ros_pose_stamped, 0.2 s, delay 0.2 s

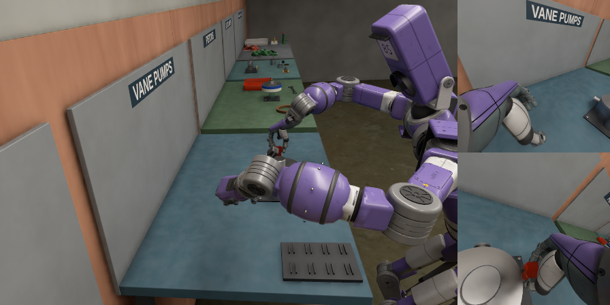R 571 -161 117, 0 1 -100, 88 -48 -1, 32, tips 14 23 124, 23 69 125, 6 70 125, -10 42 56. L 575 347 193, -5 -57 -82, -100 9 0, 53, tips 15 -13 124, 24 -81 126, 6 -81 125, -10 -40 66. Base. Camera 326 1105 698, 31 -85 -42, -95 -31 -6
right_pose: {position: {x: 0.5712, y: -0.1605, z: 0.1172}, orientation: {x: -0.859, y: -0.512, z: -0.001, w: 0.004}}
right_gripper: {position: 0.0323}
right_thumb: {thumb_x: 0.0142, thumb_y: 0.0226, thumb_z: 0.1242}
right_index: {index_x: 0.0235, index_y: 0.0695, index_z: 0.1249}
right_middle: {middle_x: 0.0059, middle_y: 0.0703, middle_z: 0.1246}
right_ring: {ring_x: -0.0100, ring_y: 0.0423, ring_z: 0.0562}
left_pose: {position: {x: 0.5750, y: 0.3470, z: 0.1926}, orientation: {x: 0.644, y: -0.703, z: 0.203, w: 0.222}}
left_gripper: {position: 0.0526}
left_thumb: {thumb_x: 0.0152, thumb_y: -0.0130, thumb_z: 0.1244}
left_index: {index_x: 0.0238, index_y: -0.0806, index_z: 0.1255}
left_middle: {middle_x: 0.0062, middle_y: -0.0806, middle_z: 0.1255}
left_ring: {ring_x: -0.0098, ring_y: -0.0404, ring_z: 0.0657}
base: {forward: 0.0000, left: 0.0000, turn_left: 0.000}

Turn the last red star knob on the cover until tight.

right_pose: {position: {x: 0.5721, y: -0.1613, z: 0.1172}, orientation: {x: -0.941, y: -0.338, z: -0.002, w: 0.002}}
right_gripper: {position: 0.0173}
right_thumb: {thumb_x: 0.0197, thumb_y: 0.0643, thumb_z: 0.1069}
right_index: {index_x: 0.0211, index_y: 0.0507, index_z: 0.1190}
right_middle: {middle_x: 0.0052, middle_y: 0.0498, middle_z: 0.1163}
right_ring: {ring_x: -0.0100, ring_y: 0.0423, ring_z: 0.0561}
left_pose: {position: {x: 0.5755, y: 0.3467, z: 0.1926}, orientation: {x: 0.644, y: -0.703, z: 0.203, w: 0.222}}
left_gripper: {position: 0.0527}
left_thumb: {thumb_x: 0.0151, thumb_y: -0.0130, thumb_z: 0.1244}
left_index: {index_x: 0.0240, index_y: -0.0810, index_z: 0.1255}
left_middle: {middle_x: 0.0063, middle_y: -0.0807, middle_z: 0.1255}
left_ring: {ring_x: -0.0099, ring_y: -0.0409, ring_z: 0.0649}
base: {forward: 0.0002, left: 0.0002, turn_left: 0.001}
